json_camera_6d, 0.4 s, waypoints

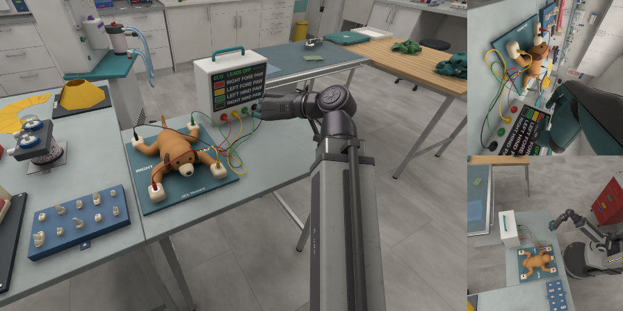R 102 -137 703, -11 -24 96, -99 11 -9, 7, tips 18 29 104, 18 67 105, 7 36 87, -8 32 78, -18 32 71. Base. Camera 1438, 0 -74 -67
{"arm": {"position": [0.102, -0.137, 0.703], "rotation": [0.082, 0.965, 0.249, -0.991, 0.106, -0.085], "gripper": 0.007, "thumb": [0.018, 0.029, 0.104], "index": [0.018, 0.067, 0.105], "middle": [0.007, 0.036, 0.087], "ring": [-0.008, 0.032, 0.078], "little": [-0.018, 0.032, 0.071]}, "base": [0.000, 0.000, 0.000]}

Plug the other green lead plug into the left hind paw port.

{"done": true}
